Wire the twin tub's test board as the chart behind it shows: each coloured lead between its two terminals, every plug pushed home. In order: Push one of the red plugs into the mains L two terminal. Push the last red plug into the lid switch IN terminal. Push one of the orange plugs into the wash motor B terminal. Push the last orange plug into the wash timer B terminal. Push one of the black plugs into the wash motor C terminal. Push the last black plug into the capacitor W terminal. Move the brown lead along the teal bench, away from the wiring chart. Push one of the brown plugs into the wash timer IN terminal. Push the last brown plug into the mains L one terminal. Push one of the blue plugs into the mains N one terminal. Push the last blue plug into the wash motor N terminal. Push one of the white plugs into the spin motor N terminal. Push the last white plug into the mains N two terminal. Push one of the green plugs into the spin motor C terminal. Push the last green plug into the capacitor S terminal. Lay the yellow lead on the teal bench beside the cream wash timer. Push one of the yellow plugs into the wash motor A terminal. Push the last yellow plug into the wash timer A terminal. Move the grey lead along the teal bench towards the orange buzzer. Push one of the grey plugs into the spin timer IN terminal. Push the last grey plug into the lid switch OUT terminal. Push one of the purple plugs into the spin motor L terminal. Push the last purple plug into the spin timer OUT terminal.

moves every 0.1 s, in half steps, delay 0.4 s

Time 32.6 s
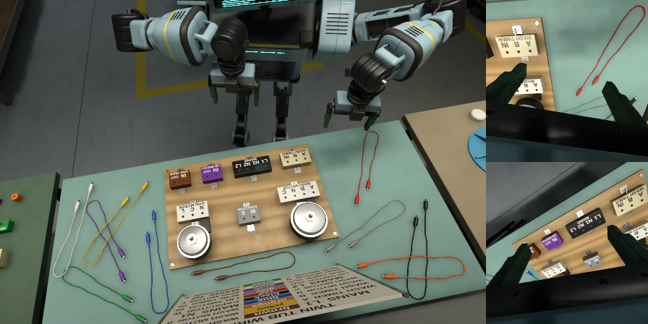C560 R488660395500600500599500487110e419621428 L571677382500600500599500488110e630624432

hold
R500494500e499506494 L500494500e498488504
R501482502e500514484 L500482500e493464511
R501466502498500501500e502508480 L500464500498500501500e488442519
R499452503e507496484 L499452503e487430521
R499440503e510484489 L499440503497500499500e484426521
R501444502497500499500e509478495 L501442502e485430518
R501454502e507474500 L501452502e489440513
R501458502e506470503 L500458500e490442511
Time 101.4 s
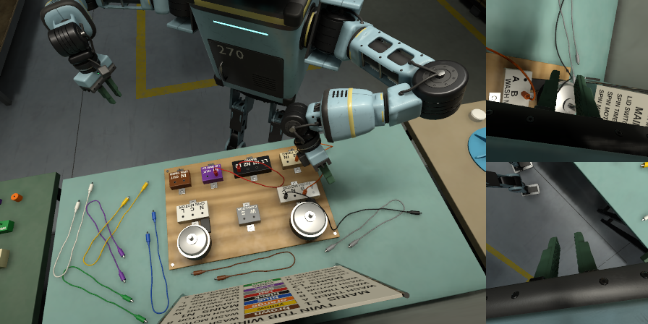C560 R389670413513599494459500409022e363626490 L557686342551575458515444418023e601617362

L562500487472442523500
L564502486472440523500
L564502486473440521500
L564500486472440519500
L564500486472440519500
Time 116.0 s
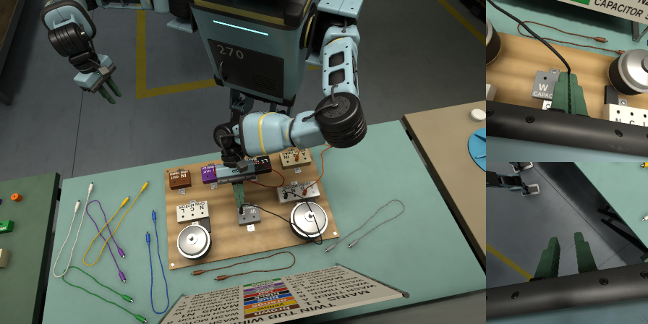C560 R389670413513599494459500409022e363626490 L489699328511567427401500484001e549626351

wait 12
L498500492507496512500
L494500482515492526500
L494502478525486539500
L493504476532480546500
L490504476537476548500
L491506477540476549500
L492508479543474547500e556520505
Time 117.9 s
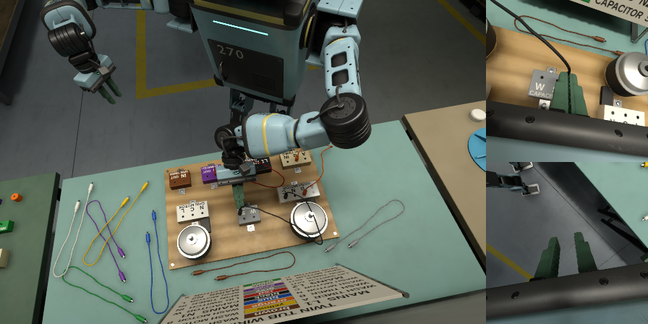C560 R388670413513599494459500409022e363626490 L489699327507572431402492481001e553627351

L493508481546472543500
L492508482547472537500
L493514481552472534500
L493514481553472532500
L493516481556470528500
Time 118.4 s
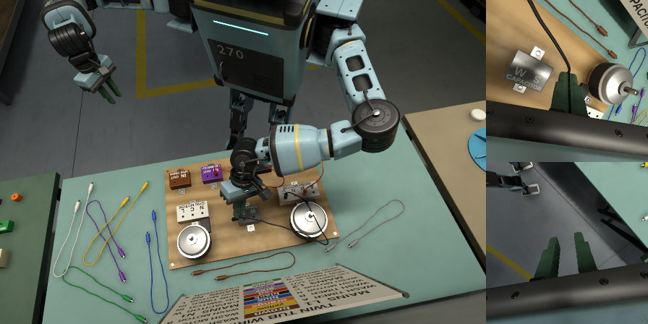C560 R389670413513599494459500409022e363626490 L487701321484589458420463453001e570633351

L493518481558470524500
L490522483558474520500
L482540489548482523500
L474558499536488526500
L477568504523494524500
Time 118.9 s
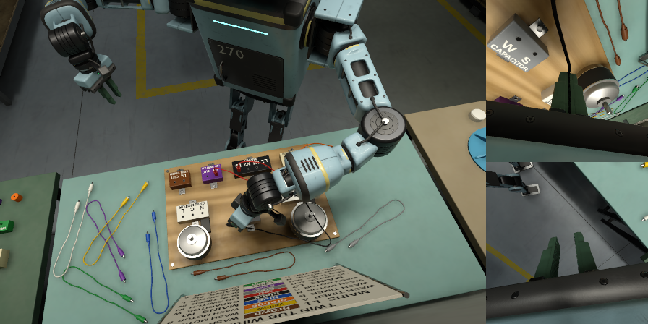C560 R389670413513599494459500409022e363626490 L485705316461592495449474418001e574641352

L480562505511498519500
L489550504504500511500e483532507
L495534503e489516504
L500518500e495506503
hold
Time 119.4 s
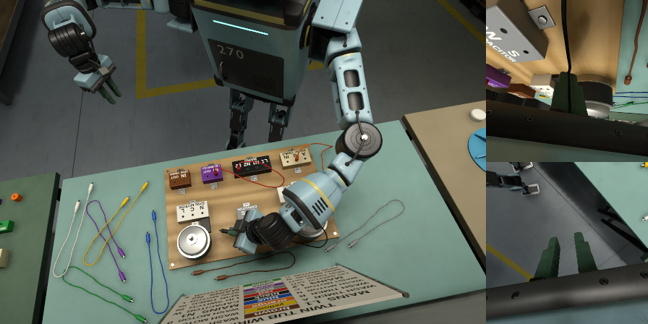C560 R389670413513599494459500409022e363626490 L480716313441578522464500407001e566657354

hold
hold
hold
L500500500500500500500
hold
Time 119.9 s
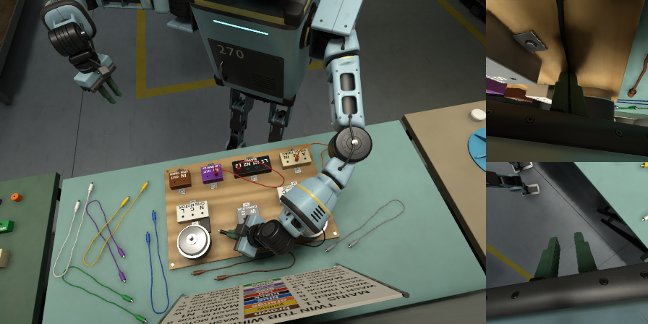C560 R389670413513599494459500409022e363626490 L479724314437574524464500407001e563662355

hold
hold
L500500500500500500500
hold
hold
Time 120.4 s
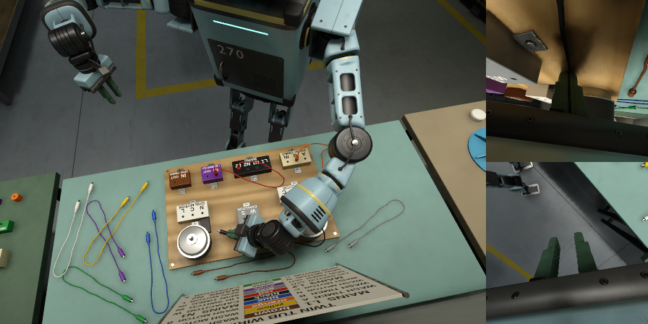C560 R389670413513599494459500409022e363626490 L478724314437574524464500407001e564662355

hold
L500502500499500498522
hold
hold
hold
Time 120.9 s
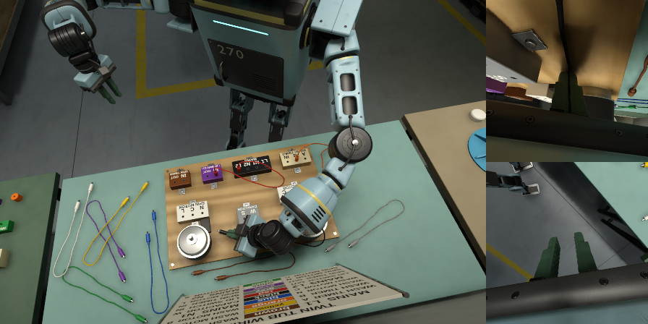C560 R389670413513599494459500409022e363626490 L478723314436573524464500407001e564662355

hold
hold
hold
L500488500499500498500
L500468500500500496500
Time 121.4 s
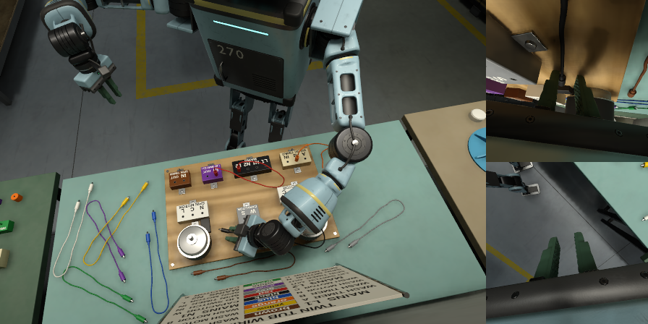C560 R389670413513599494459500409022e363626490 L478724314437574524464500407023e564662355

L502450499497500490500
L501444502493500481500
L503446501491500477500
L500458500494500482500
L500476500497500490500
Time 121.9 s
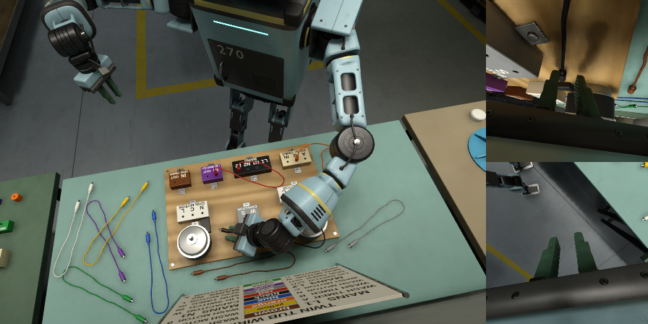C560 R389670413513599494459500409022e363626490 L478720314438575523465500407023e565660354

hold
hold
hold
L500500500
hold
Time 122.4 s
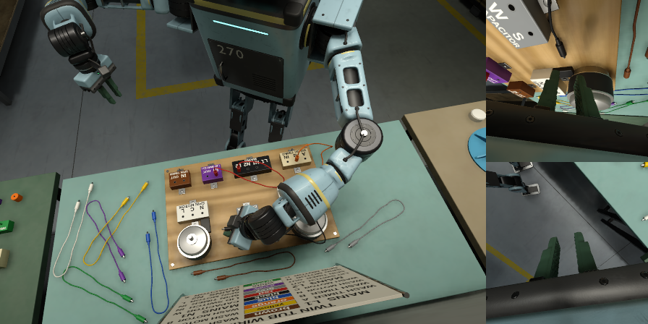C560 R389670413513599494459500409022e363626490 L479709314450584519465500406023e565650352

hold
L498498501
hold
L498498501
hold
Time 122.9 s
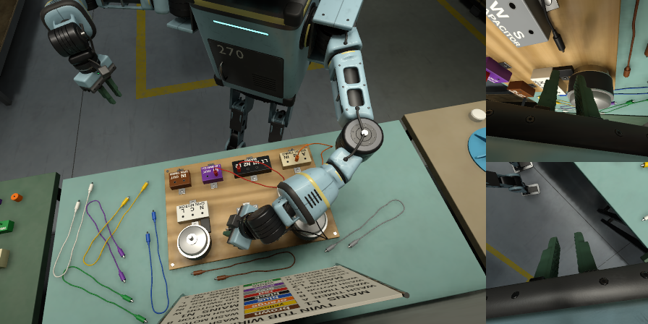C560 R389670413513599494459500409022e363626490 L479708314450584519465500406023e565650352

hold
hold
hold
hold
hold
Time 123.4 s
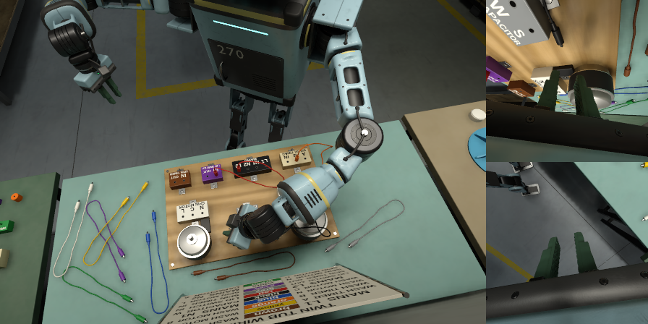C560 R389670413513599494459500409022e363626490 L478708314450584519465500406023e565650352

hold
hold
hold
L505512509499490487500e498484497
L507526517498476473500e497474495
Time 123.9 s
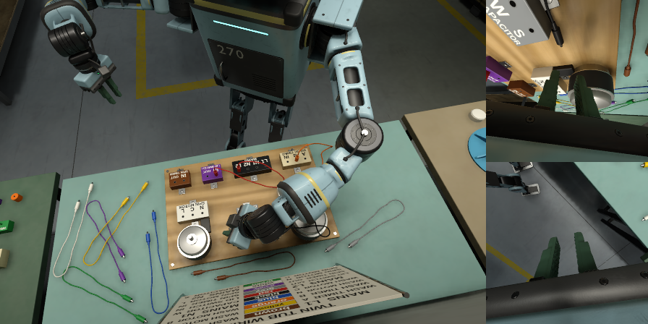C560 R389670413513599494459500409022e363626490 L478708314450584519465500406023e565650352

L509532520496466465500
L509536520496460461500
L507536512492460463500
L504540507493464467500
L502540503495478480500
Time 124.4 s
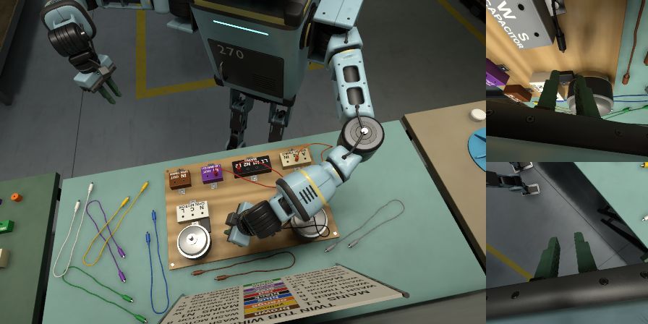C560 R389670413513599494459500409022e363626490 L479710315455588516470502405023e565647351

L501536502
L503530501
L502520499500500500477
L500510500
hold
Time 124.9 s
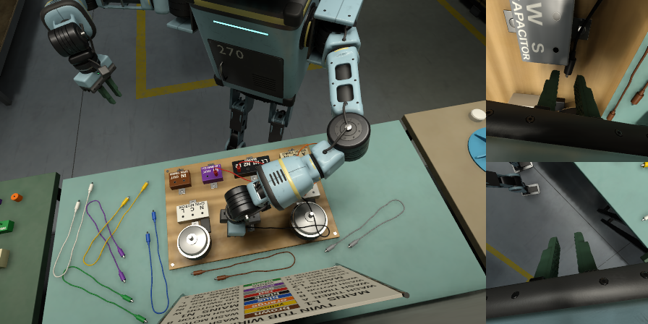C560 R388670413513599494459500409022e363626490 L481721319482598499505500400023e557644351

hold
hold
hold
L508490486500510500500
L518480471500524500500
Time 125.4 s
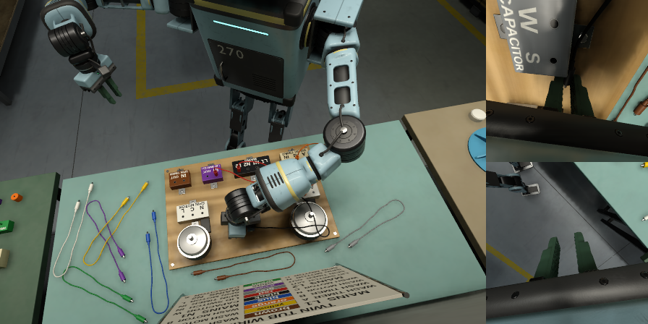C560 R389670413513599494459500409022e363626490 L481725319483599499505500400012e556646351

L534480464500542500500e511490498
L546492471500554500500e516496500
L539510480500542500500
L522522487500522500511
L510518494500508500500
hold
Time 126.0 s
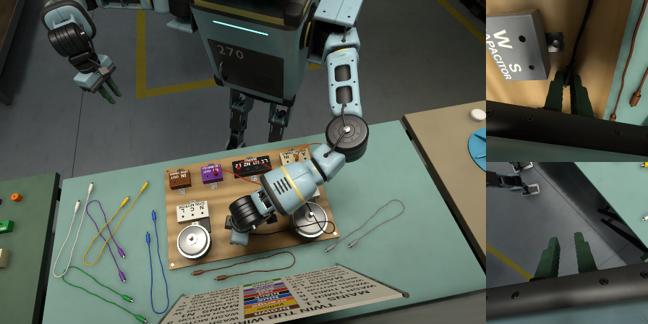C560 R389670413513599494459500409022e363626490 L486722313483599503482500402012e557645351

hold
hold
hold
L500498500
L502476499501500502500
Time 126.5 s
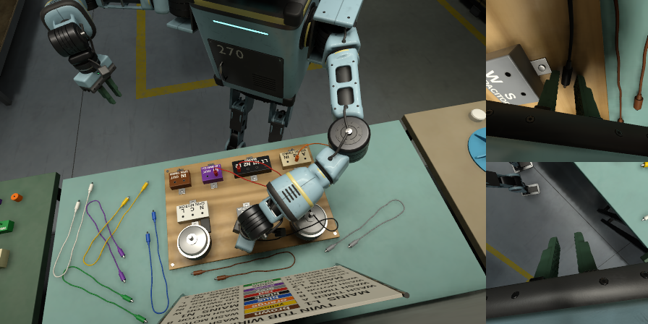C560 R389670413513599494459500409022e363626490 L491725311484598506467500406023e559647351

L507450496502500508500
L520436491505500520500
L531438489511500531500
L532450488511500531500
L524464490508500521500e542494505
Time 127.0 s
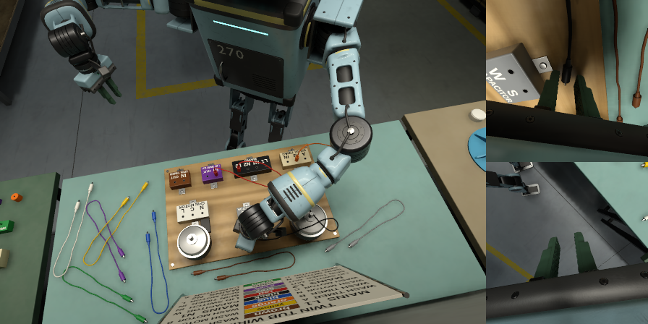C560 R389670413513599494459500409022e363626490 L491722311483598506467500405023e559647351

L513480495504500511500
hold
hold
hold
L490518506503500505503
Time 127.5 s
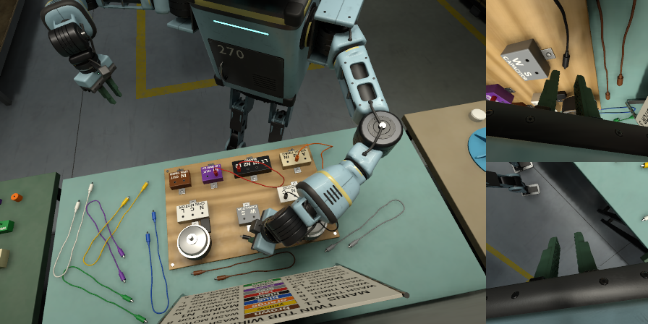C560 R389670413513599494459500409022e363626490 L498708308462592513467500405023e574644352

L481538511505500513500
L476552514507498519500
L477550511506498522500
L483546507505500516500
L493540504502500508500
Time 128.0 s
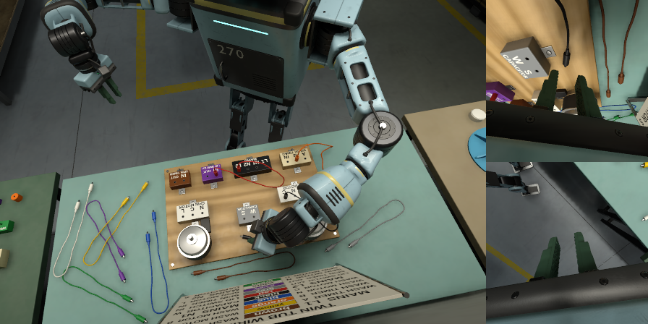C560 R389670413513599494459500409022e363626490 L496710309459590515467500406026e575645352

L498530501
L500522500
L500512500
hold
hold
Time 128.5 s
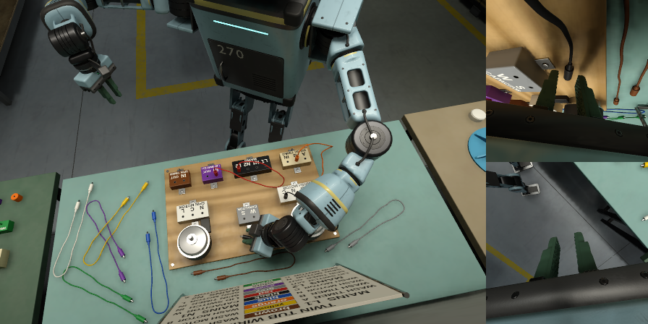C560 R389670413513599494459500409022e363626490 L492723311447583518468500405026e573655354

L500506500500500500475
hold
hold
hold
hold
L500502500
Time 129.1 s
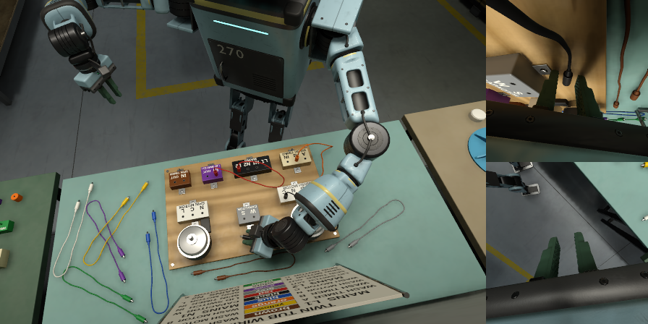C560 R389670413513599494459500409022e363626490 L492724311447583518468500405020e573657354

hold
hold
L499476503e506480494
L497450506496502498500e519464493
L497430506476508495500e534448494
L499432510457516490500
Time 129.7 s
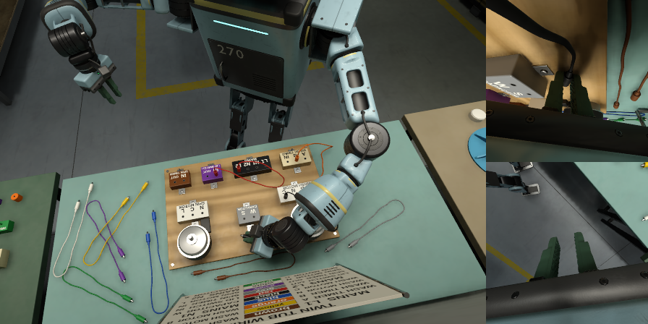C560 R389670413513599494459500409022e363626490 L492724311447583518468500405012e573657354

L499430505445522486500
L500442507444524479500
L499448505442526476500
L499450505444526472500
L499452505447524468500
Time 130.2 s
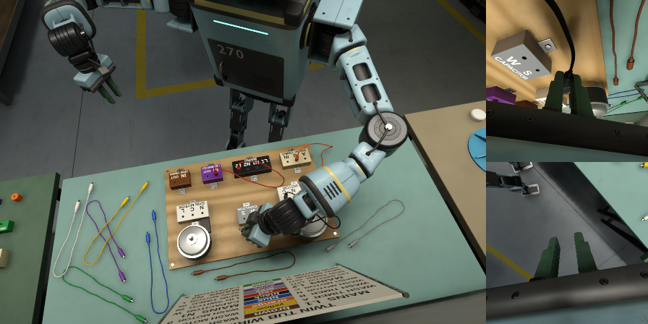C560 R389670413513599494459500409022e363626490 L492710313452588503460481410012e579647353

L498452508447524464500e473452493
L497456511449524460500e464452493
L497458515453524458500e452456493
L495464524455522454500
L494482534457520451500
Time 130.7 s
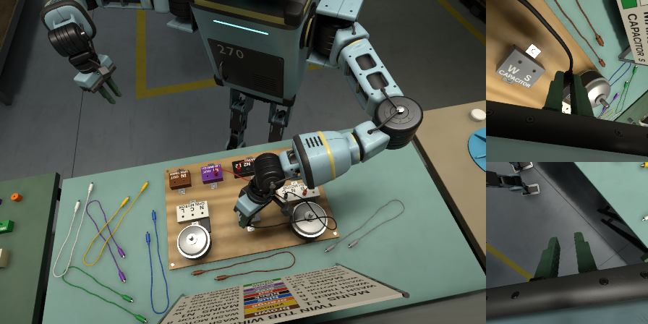C560 R389670413513599494459500409022e363626490 L492696314472589465433456440012e581633353

L492504537461516449500
L493528536464514449500
L495540531470512453500
L497542527477508460500
L498542520486504476500e438520508
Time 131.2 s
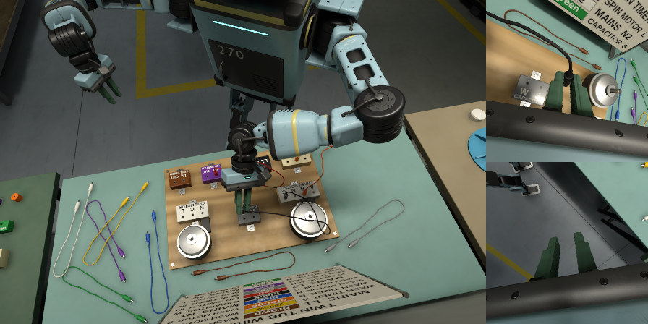C560 R389670413513599494459500409022e363626490 L491688321496574433408471474012e568622351

L497538515494502490500
L499522510
hold
hold
hold
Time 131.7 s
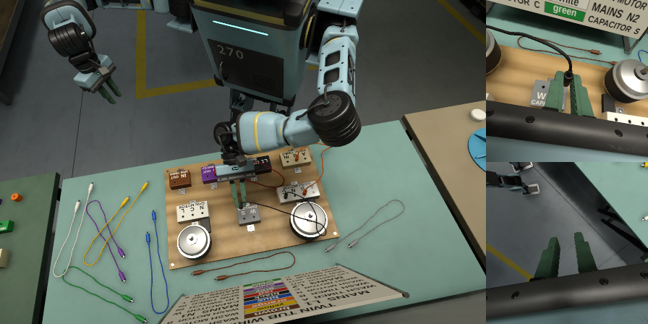C560 R389670413513599494459500409022e363626490 L489698327513556418401500484012e545626352

L523506491499500498500
L545514485
L548528483499500498500
L537540488498498497500
L519544493
L506538499
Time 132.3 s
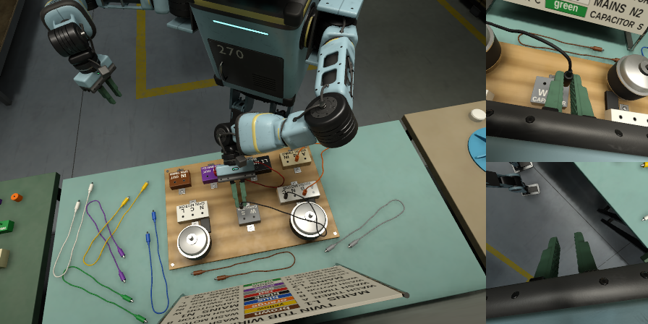C560 R388670413513599494459500409022e363626490 L491700328513556418401501484012e545627352

L501532502
L500524500
L500520500
L500518500
L500516500
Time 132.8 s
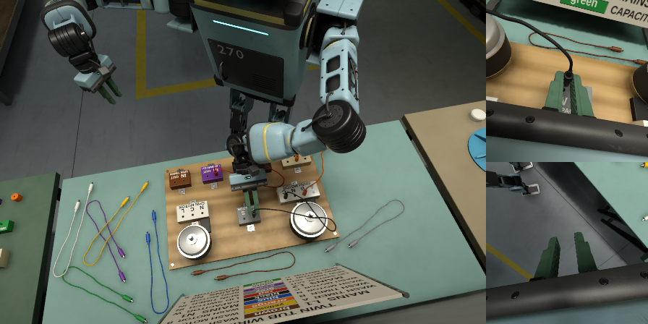C560 R389670413513599494459500409022e363626490 L499709325515555418401502483012e549633351

hold
L500508500503502501500
hold
hold
L500514500
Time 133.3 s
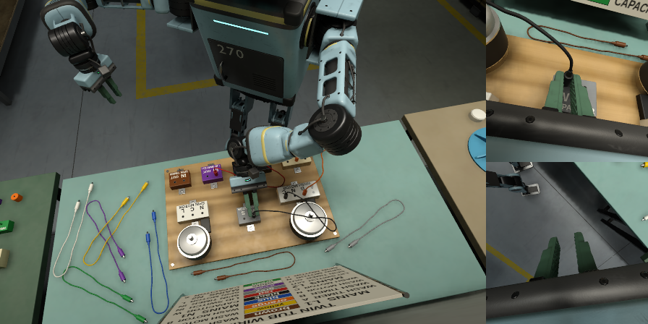C560 R389670413513599494459500409022e363626490 L499714325515554417401502483012e547636351

L500520500e504518500
L500524500e509526499
L500524500e509526499
Le507518500
hold
